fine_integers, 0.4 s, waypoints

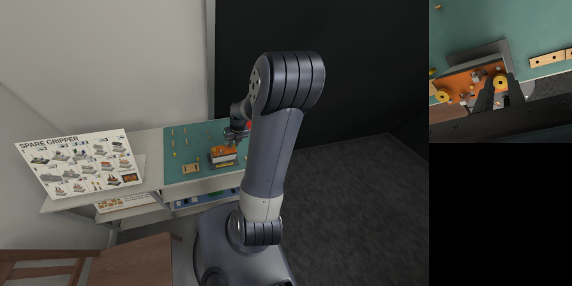R 436 -58 134, -1 0 -100, 0 -100 0, 24. Base. Head -13 52. Camera 14 151 732, 60 -15 -79, -23 -97 1
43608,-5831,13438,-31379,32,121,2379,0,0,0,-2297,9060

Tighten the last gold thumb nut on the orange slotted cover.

43620,-5802,13435,-27835,14465,87,0,7,17,-3,-2295,9060
